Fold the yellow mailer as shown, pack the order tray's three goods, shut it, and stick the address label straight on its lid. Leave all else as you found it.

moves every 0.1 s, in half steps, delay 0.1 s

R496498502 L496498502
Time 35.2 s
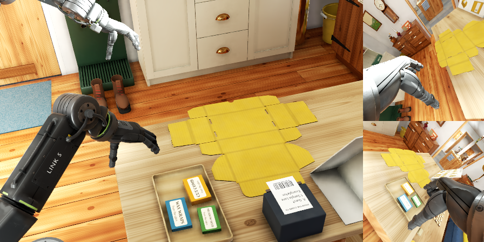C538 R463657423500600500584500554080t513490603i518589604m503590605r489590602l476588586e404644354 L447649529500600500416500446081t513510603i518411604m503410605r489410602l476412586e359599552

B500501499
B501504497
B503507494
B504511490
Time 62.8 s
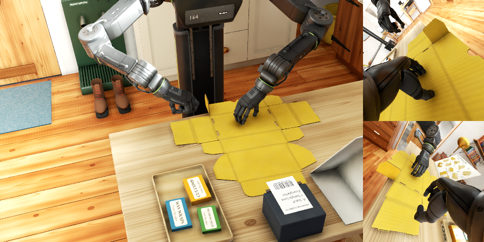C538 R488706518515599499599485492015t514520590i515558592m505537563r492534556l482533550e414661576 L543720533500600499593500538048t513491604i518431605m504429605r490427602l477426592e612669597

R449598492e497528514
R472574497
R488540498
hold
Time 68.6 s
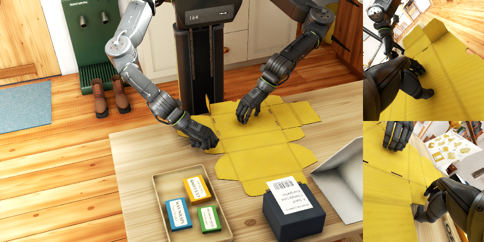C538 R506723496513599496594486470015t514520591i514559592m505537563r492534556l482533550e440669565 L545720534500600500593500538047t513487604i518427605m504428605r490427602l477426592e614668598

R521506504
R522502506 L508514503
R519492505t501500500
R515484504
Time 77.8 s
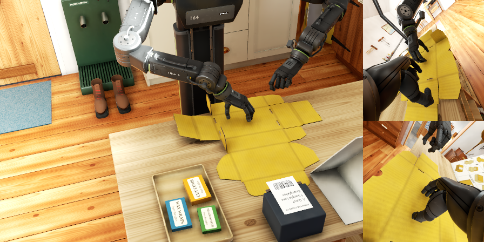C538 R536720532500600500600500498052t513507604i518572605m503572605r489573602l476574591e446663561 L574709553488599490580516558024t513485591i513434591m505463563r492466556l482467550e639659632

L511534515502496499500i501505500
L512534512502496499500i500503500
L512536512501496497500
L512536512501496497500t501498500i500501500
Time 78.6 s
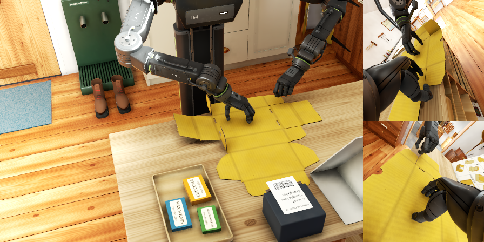C538 R536720532500600500600500498052t513506604i518571605m503571605r489573602l476574591e446663561 L578719557489599491578514561011t514478589i515446590m505463562r492466555l482467549e639661635

Lt500503501m500500501r500500501l500500501
Rm501502501
Rt500501501
hold
hold
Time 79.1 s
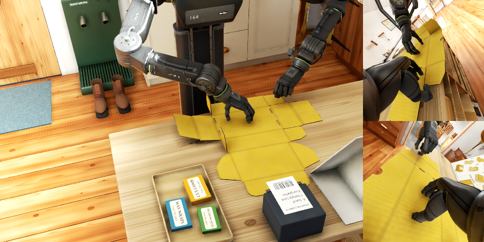C538 R536720532501600500600499497052t513506605i518571606m504572605r489573602l476575591e446663561 L578719557489599491577514562016t514480590i514441591m505463562r492466555l482467550e639661635

L499500498
Rt500502500m500500501
Rt500510500i500497500m500498500
Rt501519497i500492499m500495499
Rt501523497i500490499m500494499
Rt501521497
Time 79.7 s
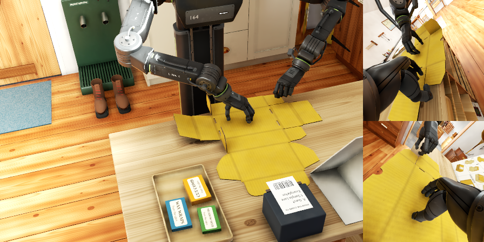C538 R536720532500600500600500497044t513512604i518570605m504568605r489573602l476575591e446663561 L578719557489599491577514562016t514480590i514441591m505463562r492466555l482467550e639661635

Rt501510499i500494500m500501500
Rt500498500i500498500m500503500 L499510498
Rt499491502i500500501m500504501 L497528499
R494516502t499489502i500501501 L491534499
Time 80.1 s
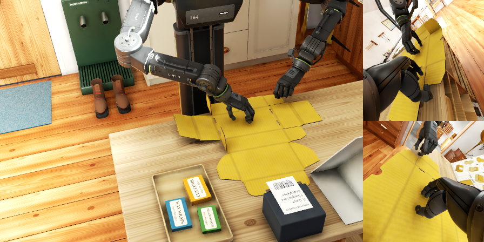C538 R536720532502600500600498497032t513523603i518567605m504569605r489573602l476574591e446664561 L578721557489599491577514562016t514480590i514441591m505463562r492466555l482467550e639662635

Rt499488502i500502501 L486524497
Ri500503500m500502500 L481510495
Rt499487501 L476502495
Ri500504500m500502500 L480496498
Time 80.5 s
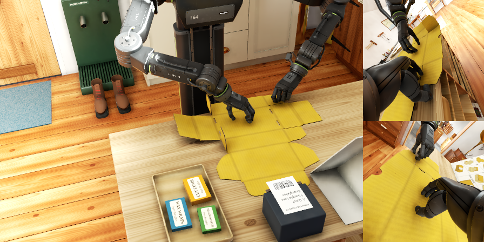C538 R536720532501600500600499497034t513521603i517567605m504570605r489573602l476575591e446664561 L576724557489599491577514562017t513482591i514441591m505463562r492466555l482467550e638664633

L484486498t501498500
Rt500488501 L488478497
L488472497
L486468497t502495498
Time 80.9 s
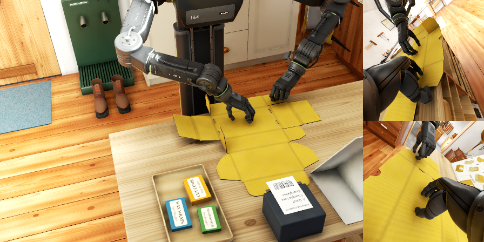C538 R536720532501600500600499498036t513518603i517565605m504570605r489573602l476575591e446664561 L574721557489599491577514562019t513483592i514441591m505463562r492466555l482467550e638663633

L483464496
L479464496t503494497
L476464495t503493497
L466466493t503493497
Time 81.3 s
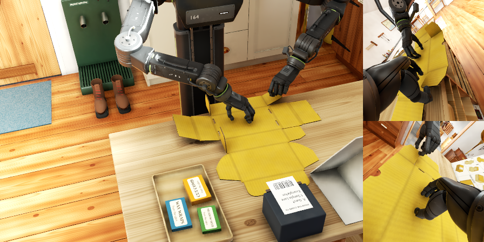C538 R536720532501600500600499497037t513517603i517565605m504570605r489573602l476575591e446664561 L572715556489599491577514562018t513483591i514441591m505463562r492466555l482467550e638662632

L457466490497498503500t503493497
L447478488494492507500
L440492487491484510500t502494500e489514479
L438508487491478510500
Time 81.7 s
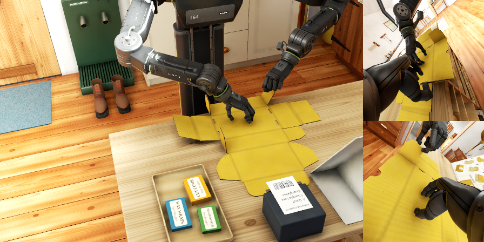C538 R536720532501600500600499497038t513517603i517566605m503570605r489573602l476574591e446664561 L566710555487599489576517563013t516478586i514441591m505463562r492466555l482467550e637662630

L439520485491474510500t499499504
L439526485492474508500t499502503
L443528488493474505500t499503502
L450536489496474502500t499503502
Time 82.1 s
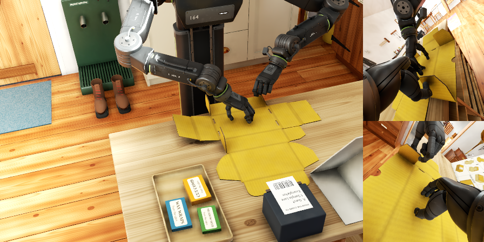C538 R536720532501600500600499498038t513517603i517566605m504570605r489573602l476574591e446664561 L555714552485597482564523574012t515477590i514441591m505463562r492466555l482467550e633670625

L459544489498474501500t499503501
L473540492498480501500t499503501
L483528496498488501500
L493514499t500502501
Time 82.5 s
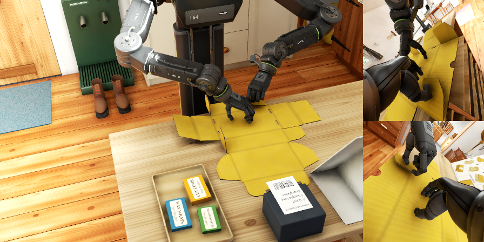C538 R536720532501600500600499498038t513517603i517566605m504570605r489573602l476574591e446664561 L550721550487597480554524581015t514480591i514441591m505463562r492466555l482467550e627679624

hold
L510484502500508500500
L527454508500520500500
L551432513503530497500
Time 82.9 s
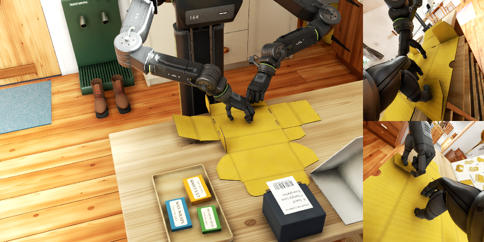C538 R536720532501600500600499498038t513517603i517566605m504570605r489573602l476574591e446664561 L551718551486597480557524579016t514481591i514441591m505463562r492466555l482467550e629676624

L568430517506536493500
L576434511509538492500t500499499
L576438500512538488500
L584450482511536491500
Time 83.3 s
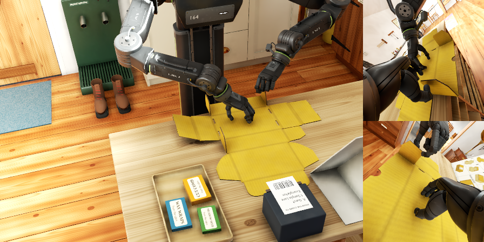C538 R536720532501600500600499498038t513517603i517566605m504570605r489573602l476574591e446664561 L563708553488598487573518566016t514481591i514441591m505463562r492466555l482467550e636661627

L597470463508534494500
L610488447504530498500
L617500439500526500500
L618512441500524500500
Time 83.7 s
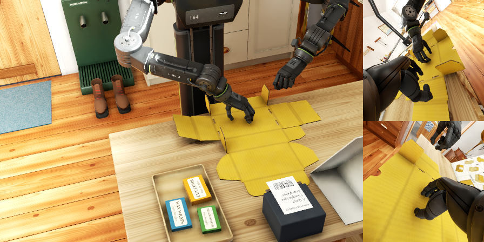C538 R536720532501600500600499498038t513517603i517566605m504570605r489573602l476574591e446664561 L581704546488599493584514552016t514480591i514441591m505463562r492466555l482467550e637658626

L614526447500522500500
L598552465500516500500
L578584484e482530479
L551584498
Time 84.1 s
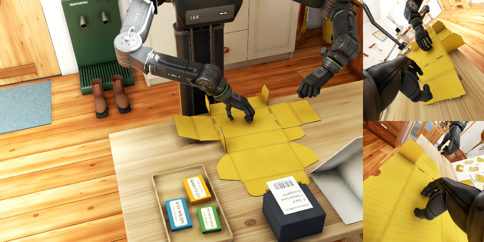C538 R536720532501600500600499498038t513517603i517566605m504570605r489573602l476575591e446664561 L598712539486599494589515543016t514480591i514441591m505463562r492466555l482467550e634662621

L528558503
L510526502498500496500
hold
hold
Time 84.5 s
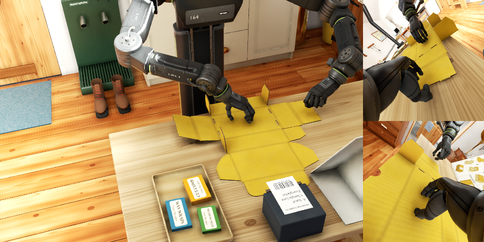C538 R536720532501600500600499498038t513517603i517566605m504570605r489573602l476574591e446664561 L602719539487599494589514543016t514480591i514441591m505463562r492466555l482467550e633664621

hold
R492516501501498502500 L494518501500498500500
L490534502
R489516500 L484532503
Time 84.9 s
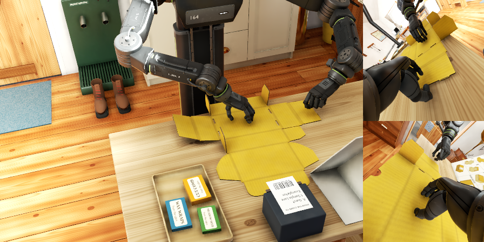C538 R536720532501600500600499498039t513517603i517566605m504571605r489573602l476574591e446664561 L601722539487599494589514543016t514480591i514441591m505463562r492466555l482467550e633666621

R492516501 L480520500
L477506497
L476500495
L481496497
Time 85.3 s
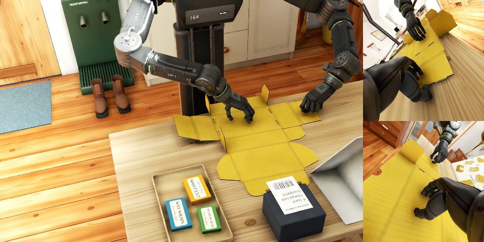C538 R536720532501600500600499498040t513517603i517567605m504571605r489573602l476574591e446664561 L599724539488599494589514544017t513482591i514441591m505463562r492466555l482467550e632667621

L486492497
L488488498t502497499
L488484498
L490482498t502495497
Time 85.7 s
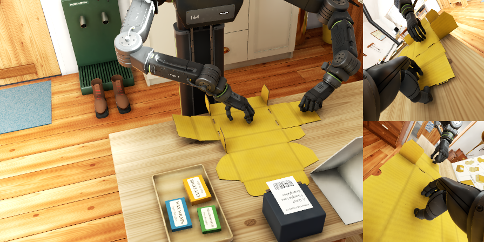C538 R536720532501600500600499498040t513516603i517566605m504571605r489573602l476575591e446664561 L598722539488599494589514544019t513484592i514441591m505463562r492466555l482467550e632666621

L490482498
L488482498t503494497
L488484498t503493497
hold
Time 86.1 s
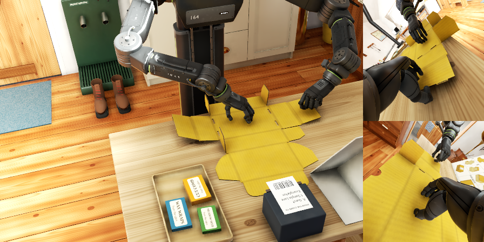C538 R535720532501600500600499498040t513515603i517566605m504570605r489573602l476575591e446664561 L597719539488599494589514543019t513483591i514441591m505463562r492466555l482467550e633665621

Lt503492496
hold
Lt503491497
hold
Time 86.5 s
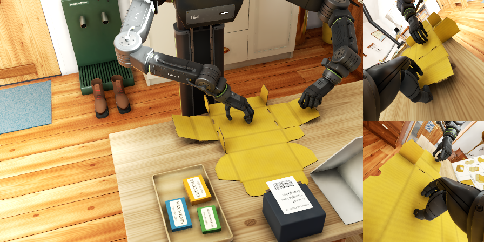C538 R535720532501600500600499498040t513515603i517565605m504570605r489573602l476575591e446664561 L597719539488599494589514543017t513482590i514441591m505463562r492466555l482467550e633665621

Lt503492498
L491496499
L487488499t503492498
L484480498
L481472497
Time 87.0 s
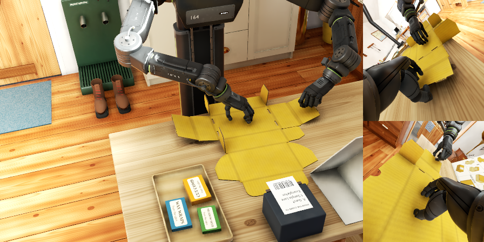C538 R535720532501600500600499498040t513514603i517565605m504570604r489573602l476575591e446664561 L597717539488599494589514543017t513481590i514441591m505463562r492466555l482467550e633664621

L479468496t504492498
L476466495e502482495
L474462496
L472458497t503494499
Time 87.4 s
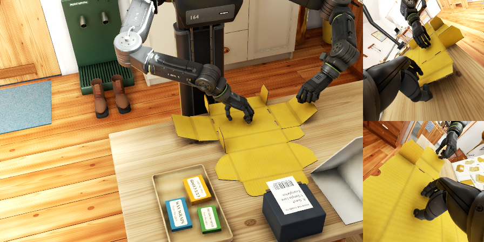C538 R535720532501600500600499498040t513514603i517565605m504570604r489573602l476575591e446664561 L594712538488599494589514543014t515478589i514441591m505463562r492466555l482467550e633663620

L472454495t500500501
L469452494t498505502
L465452493
L457454492t498504501
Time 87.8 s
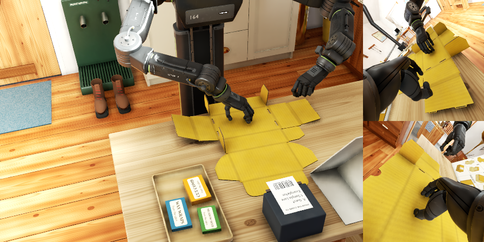C538 R535720532501600500600499498040t513515603i517565605m504570605r489573602l476574591e446663561 L589705537488599494589514543013t516477590i514441591m505463562r492466555l482467550e633660619

L453460492
L450464489
L456474493
L472484495
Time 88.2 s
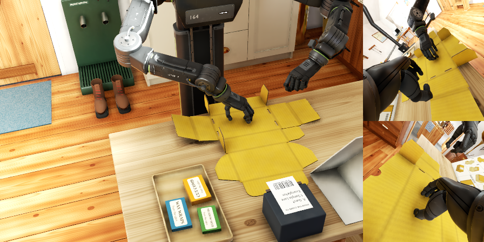C538 R535720532501600500600499498040t513515603i517565605m504570605r489573602l476574591e446663561 L582698536488599494589514543015t514480591i514441591m505463562r492466555l482467550e632658616

hold
hold
hold
L535522507
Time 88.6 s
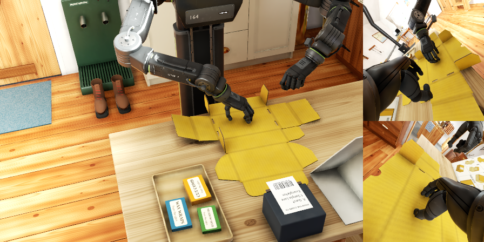C538 R535720532501600500600499498040t513515603i517565605m504570605r489573602l476575591e446663561 L579697535488599494589514543015t514480591i514441591m505463562r492466555l482467550e632657615

L571544513
L595564518e515514535
L595574518e512516532
L578590515
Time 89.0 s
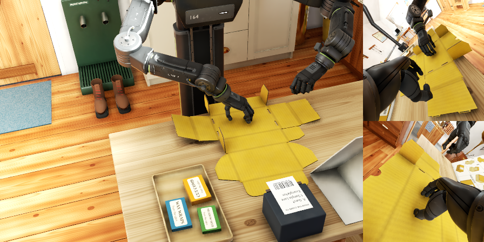C538 R535720532501600500600499498040t513515603i517565605m504570605r489573602l476575591e446663561 L592705538487599494589514543015t514480591i514441591m505463562r492466555l482467550e634660620

L555600511
L532578508
hold
hold
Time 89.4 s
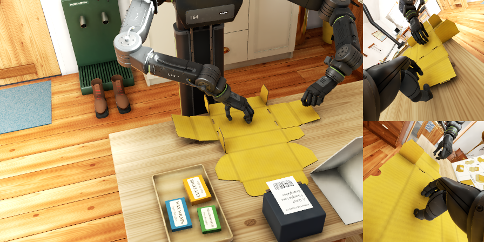C538 R535720532501600500600499498040t513515603i517565605m504570605r489573602l476574591e446663561 L600719539487599494589514543015t514480591i514441591m505463562r492466555l482467550e633664621

hold
hold
R492516501 L497520499
R489516500 L496534500
L490534498
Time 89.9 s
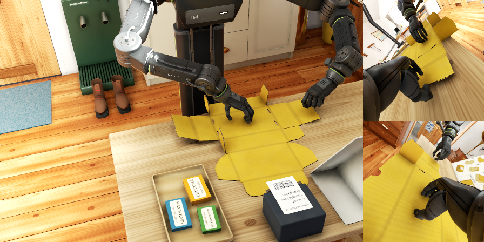C538 R535720532501600500600499498040t513515603i517566605m504570605r489573602l476574591e446664561 L600720539487599494589514543015t514480591i514441591m505463562r492466555l482467550e633665621

L483518496
R492516501 L477506497
L477500497
L481496497
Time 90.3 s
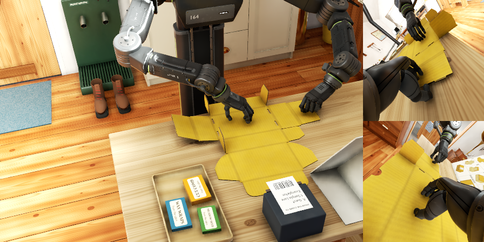C538 R535720532501600500600499499040t513516603i517567605m504572605r489573602l476575591e445664561 L598724539488599494589514544016t514480591i514441591m505463562r492466555l482467550e632667621

L486492497
L488486498
L490484498
L490482498t501497498
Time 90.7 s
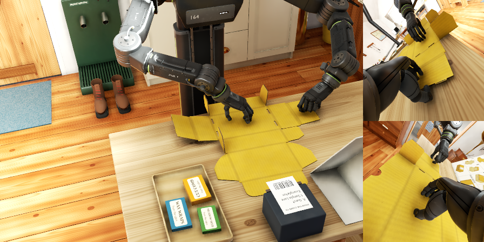C538 R535720532501600500600499498041t513515603i517566605m504571605r489573602l476574591e445664561 L597722539488599494589514544017t513482592i514441591m505463562r492466555l482467550e632666621

L488482498
L486476497
L484470498t502496498
L481464497e505480496
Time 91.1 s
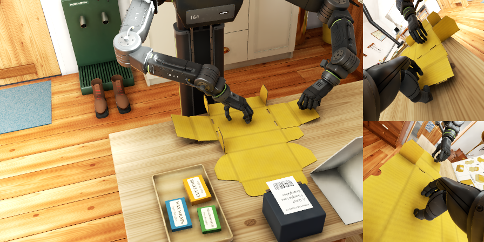C538 R535720532501600500600499498041t513515603i517566605m504571605r489573602l476575591e445664561 L596719539488599493589514543018t513482591i514441591m505463562r492466555l482467550e633665621

L479458496t502496498
L476454495t502496499
L474450496t502496499
L472446495
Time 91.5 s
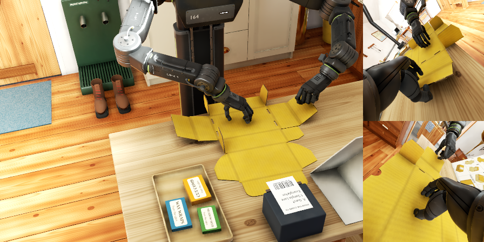C538 R534720532501600500600499498041t513515603i517566605m504571605r489573602l476574591e445663561 L593712538488599494589514543016t514481590i514441591m505463562r492466555l482467550e633661620

L465444493
L457444492
L453448492t501497500
L446454490
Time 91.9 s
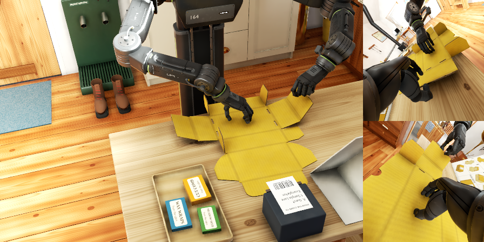C538 R534720532501600500600499498041t513515603i517566605m504571605r489573602l476575591e445663561 L588703537488599494589514543015t514480589i514441591m505463562r492466555l482467550e633659618

L446462490t501498501
L457474492
hold
hold
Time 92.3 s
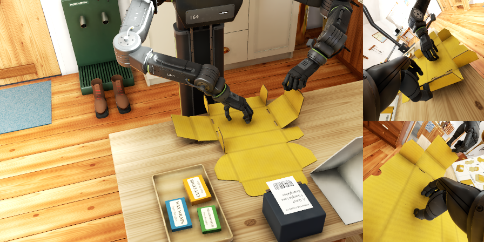C538 R534720532501600500600499498041t513515603i517566605m504571605r489573602l476574591e445663561 L580697535488599494589514543014t515479590i514441591m505463562r492466555l482467550e632657615

Lt501499500
hold
Lt500500501
L519512503
L557532511
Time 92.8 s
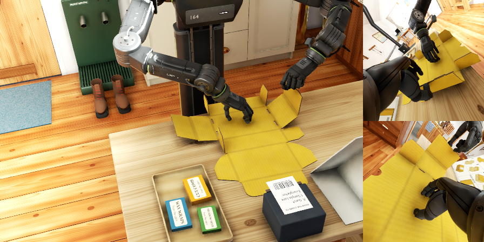C538 R534720532501600500600499498041t513515603i517566605m504571605r489573602l476574591e445663561 L580697535487599494589514543015t515479591i514441591m505463562r492466555l482467550e632657615

L585542501500496500500e510510524
L587542474499488503500t500500499e499512503
L566530435497480503500e480510469
L540514400497474503500e461508438
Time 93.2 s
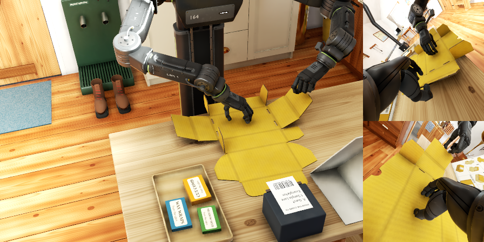C538 R534720532501600500600499498041t513515603i517566605m504571605r489573602l476575591e445664561 L593703534487599493587515547015t515479591i514441591m505463562r492466555l482467550e632659616

L500512389498472501500e447504422
L454526398501474497500t499501500
L431554421502480495500
L436584447
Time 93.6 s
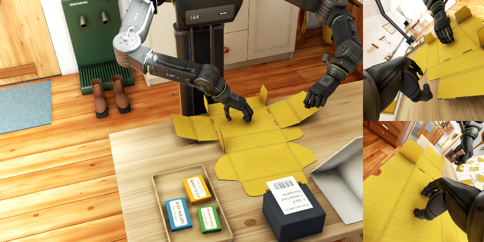C538 R534720532501600500600499498041t513515603i517566605m504571605r489573602l476574591e445664561 L592707517487599492579516559015t514480590i514441591m505463562r492466555l482467550e623661604

L456586469498492496500
L477558486
hold
hold
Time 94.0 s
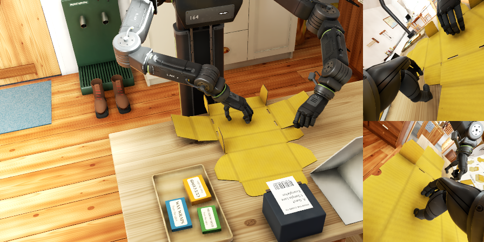C538 R534720532501600500600499499041t513515603i517566605m504571605r489573602l476575591e445664561 L585719511489599491577514562016t514480590i514441591m505463562r492466555l482467550e617666600

L497502499499500498500
hold
L497502499
R494516501 L497518499
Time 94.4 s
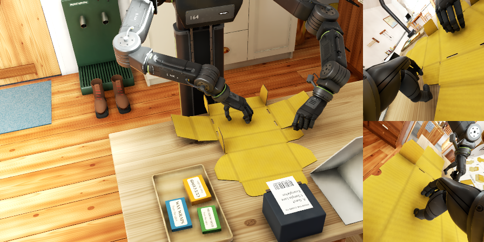C538 R534720532501600500600499498041t513515603i517566605m504571605r489573602l476574591e445664561 L585719511489599491577514562016t514480590i514441591m505463562r492466555l482467550e617666600

R492516501 L496534500
L490532498
L484518498
L479506496
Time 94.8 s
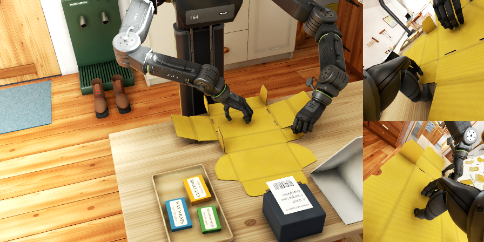C538 R534720532501600500600499499041t513516603i517567605m504572605r489573602l476575591e445664561 L584724511489599491577514562016t514480590i514441591m505463562r492466555l482467550e615669599

L477500497
L481492497
L486484497t502499500
L488474498
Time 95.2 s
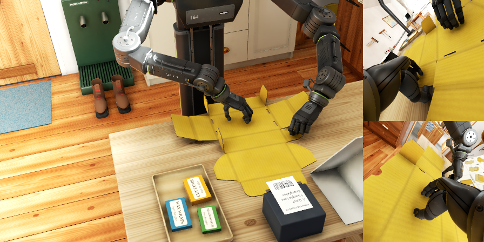C538 R534720532501600500600499498041t514515603i517566605m504571605r489573602l476574591e445664561 L582723511490599491577514562018t511482591i514441591m505463562r492466555l482467550e615668599

L488470498t504497499
L484466498t505496498
L480466498e504480494
L475464498t506495498
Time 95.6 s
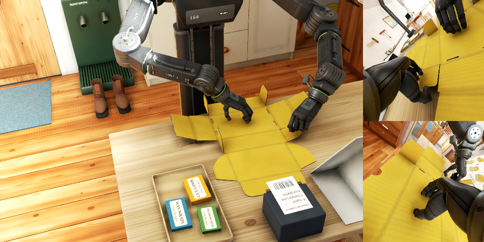C538 R534720532501600500600499498041t514515603i517566605m504571605r489573602l476574591e445664561 L581719510490599491577514562018t511483592i514441591m505463562r492466555l482467550e615667599

L471466497t506495498
L461466495499498503500
L453472492496494506500t506495499
L443484489495488509500
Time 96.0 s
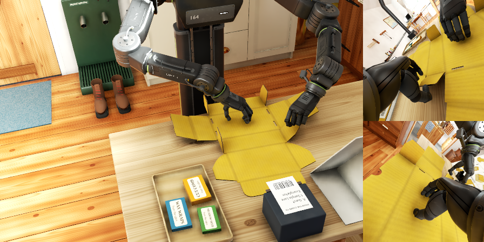C538 R534720532501600500600499498041t514515603i517566605m504571605r489573602l476574591e444664561 L578713510489599490577514562016t513480589i514441591m505463562r492466555l482467550e616663598

L438500487491482510500t505497501
L435516486491478510500
L437528485491474508500t502503504
L442530486494474507500t500504503e485504489
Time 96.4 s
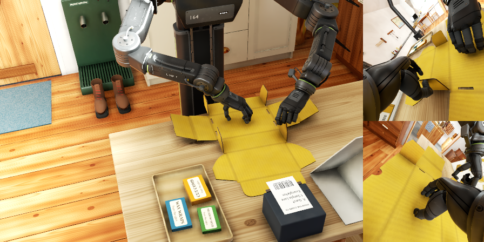C538 R534720532501600500600499498041t514515603i517566605m503571605r489573602l476574591e445664561 L567712507485598485569521569011t518476588i514441591m505463562r492466555l482467550e615664597

L447532488495474504500t498504502
L455540491498474501500t498503502
L462544492498478501500t497503501
L476536495498484501500
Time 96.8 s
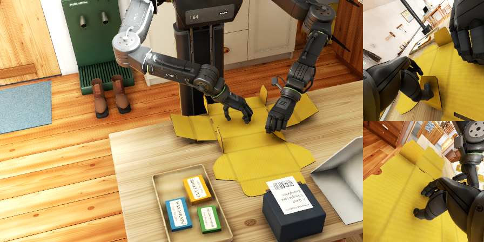C538 R534720532501600500600499498041t514515603i517566605m504571605r489573602l476575591e445663561 L558718505486597481557524579016t516480591i514441591m505463562r492466555l482467550e611665595

L486522497t498501500
hold
L501500502500502500500t499500500
L518472506500512500500
